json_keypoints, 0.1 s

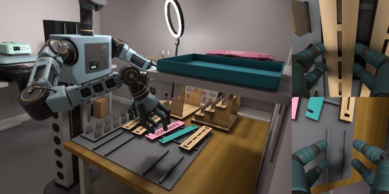R 551 -211 134, 47 24 -85, 88 -8 47, 38, tips 18 -27 131, 19 27 131, -19 27 131, -19 -28 131. L 361 14 30, 0 0 -100, 99 -11 0, 39, tips 19 26 130, 19 -29 131, -19 -28 131, -19 27 131. Base. Camera 772 -860 470, -38 87 -31, 91 41 5
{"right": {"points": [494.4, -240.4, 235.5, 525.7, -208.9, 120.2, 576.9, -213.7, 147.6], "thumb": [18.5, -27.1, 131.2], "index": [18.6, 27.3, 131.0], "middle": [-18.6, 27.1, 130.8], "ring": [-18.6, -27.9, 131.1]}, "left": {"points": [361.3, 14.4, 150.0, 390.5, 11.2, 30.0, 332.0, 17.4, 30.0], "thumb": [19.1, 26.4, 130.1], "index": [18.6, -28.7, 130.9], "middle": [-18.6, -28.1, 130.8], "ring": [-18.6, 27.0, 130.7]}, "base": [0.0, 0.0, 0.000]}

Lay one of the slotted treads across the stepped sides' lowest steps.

{"right": {"points": [494.4, -240.2, 235.5, 525.7, -208.8, 120.2, 577.0, -213.6, 147.6], "thumb": [18.5, -27.6, 131.1], "index": [18.6, 27.8, 130.9], "middle": [-18.6, 27.2, 130.8], "ring": [-18.6, -28.6, 131.0]}, "left": {"points": [361.1, 15.1, 160.5, 383.1, 12.8, 40.5, 339.1, 17.4, 40.5], "thumb": [18.1, 3.9, 122.6], "index": [18.6, 6.8, 115.4], "middle": [-18.6, 7.4, 115.4], "ring": [-18.6, -7.0, 116.2]}, "base": [0.1, 0.0, 0.000]}
